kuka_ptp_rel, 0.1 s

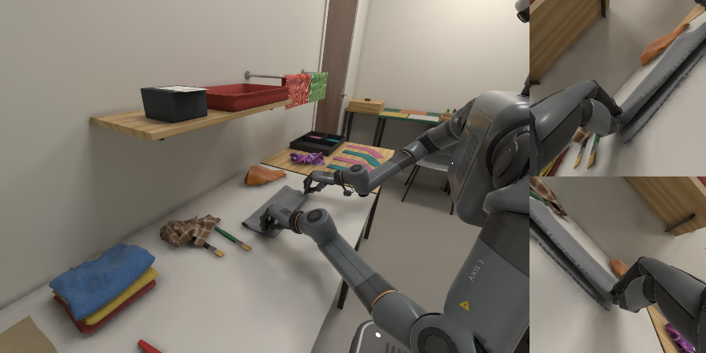R joints 18 61 -62 108 -38 -44 97, 562 -188 814, 52 -4 -85, 84 19 51, 0, tips 14 43 123, 24 51 125, 6 49 123, -13 47 121. L joints 5 36 -43 103 -32 -34 62, 576 115 812, 52 -3 -85, -81 29 -50, 0, tips 16 -40 123, 24 -51 125, 6 -49 125, -13 -48 121. Torso joints 646. Base. Camera 260 689 1317, 46 -77 -43, -85 -52 2

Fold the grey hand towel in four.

R: SET_thumb({thumb_x -2.5, thumb_y -17.5, thumb_z 10.0})
R: SET_index({index_x 1.0, index_y 14.5, index_z 7.0})
R: SET_middle({middle_x 0.0, middle_y 9.0, middle_z 3.0})
R: SET_ring({ring_x -0.5, ring_y 7.5, ring_z 0.5})
L: SET_thumb({thumb_x -2.5, thumb_y 16.5, thumb_z 9.5})
L: SET_index({index_x 1.0, index_y -14.0, index_z 6.0})
L: SET_middle({middle_x 0.0, middle_y -10.1, middle_z 2.9})
L: SET_ring({ring_x -0.3, ring_y -5.6, ring_z 0.5})
